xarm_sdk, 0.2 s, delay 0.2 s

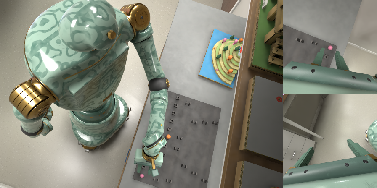R -215 -260 529, -81 25 -53, 53 71 -47, 110. L 502 -121 931, 27 -39 -88, -82 -57 1, 36. Base. Camera 425 -224 1945, -16 32 -93, 73 68 11
right.set_servo_cartesian([-215.0, -259.9, 529.3, -138.6, -44.9, 111.4])
right.set_gripper_position(850)
left.set_servo_cartesian([502.3, -120.9, 930.5, 179.7, -28.6, -54.8])
left.set_gripper_position(278)
base.move(0.0, 0.0, 0.0)

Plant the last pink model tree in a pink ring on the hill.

right.set_servo_cartesian([-215.0, -259.7, 529.4, -138.6, -44.9, 111.4])
left.set_servo_cartesian([502.2, -125.0, 931.1, 179.6, -28.7, -54.8])
base.move(0.1, -0.1, 0.0)
